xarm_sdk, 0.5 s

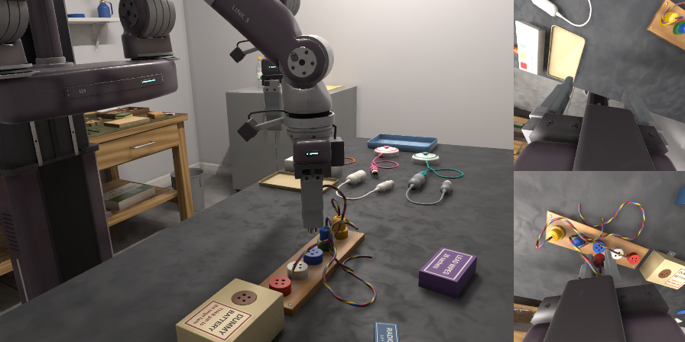R 580 -69 87, 1 0 -100, 45 -89 0, 21. L 422 160 182, 0 0 -100, 13 -99 0, 94. Camera 816 -615 341, -49 82 -29, 87 50 -6
right.set_servo_cartesian([579.8, -69.4, 86.5, 179.9, -0.5, 26.8])
right.set_gripper_position(188)
left.set_servo_cartesian([422.1, 159.8, 182.1, 179.8, 0.1, 7.3])
left.set_gripper_position(850)

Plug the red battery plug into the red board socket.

right.set_servo_cartesian([579.1, -72.3, 93.6, 179.9, -0.4, 35.8])
right.set_gripper_position(0)
left.set_servo_cartesian([421.8, 159.7, 182.3, 179.8, 0.1, 7.3])
